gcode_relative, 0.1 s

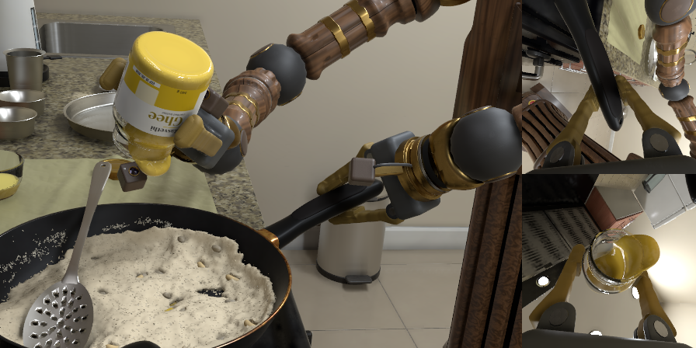R 707 -215 238, 82 34 46, -14 90 -41, 73. L 457 -159 88, -10 -82 -57, -4 -57 82, 18. Camera 1146 225 415, -76 -55 -36, -61 79 7

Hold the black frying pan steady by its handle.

T1 G91 G1 X-2.7 Y-3.2 Z0.9 A2.4 B1.0 C1.4 S63.7
T2 G91 G1 X0.0 Y0.0 Z0.0 A0.0 B0.0 C0.0 S0.0
